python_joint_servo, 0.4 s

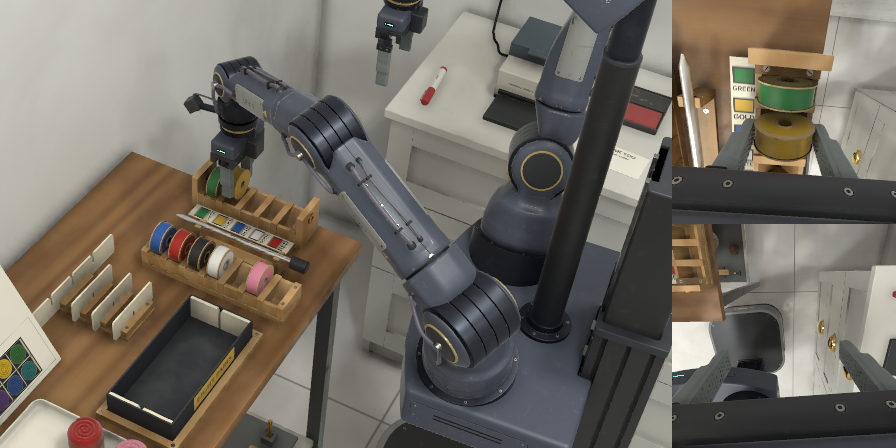R joints -10 -1 -5 100 -20 84 9, 361 -274 285, 0 0 -100, 0 -100 0, 110. L joints -28 68 4 52 -22 72 35, 570 -81 72, 0 0 -100, -7 -100 0, 57. Torso joints 475. Base. Camera -90 1312 1407, 23 -70 -68, -92 -38 7
right.servo_j([-0.182, -0.022, -0.081, 1.748, -0.352, 1.460, 0.149])
right.gripper.move(0.110)
left.servo_j([-0.491, 1.193, 0.062, 0.900, -0.380, 1.251, 0.603])
left.gripper.move(0.057)
torso.move(0.475)
base.move(0.000, 0.000, 0.000)

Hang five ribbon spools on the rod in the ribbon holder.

left.servo_j([-0.482, 1.215, 0.056, 0.915, -0.383, 1.216, 0.605])
left.gripper.move(0.070)
